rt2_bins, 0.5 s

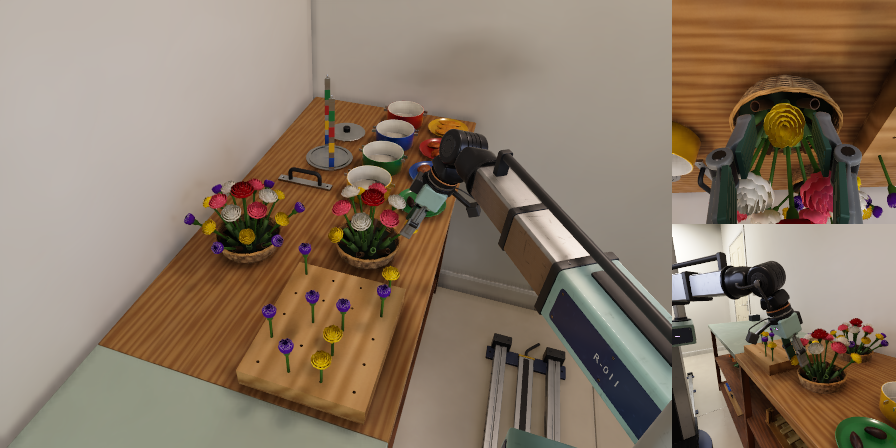R 608 457 67, 0 36 -93, -100 1 0, 46. Camera -258 335 773, 73 25 -64, 33 -94 1

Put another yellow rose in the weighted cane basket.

0 111 115 153 125 130 124 133
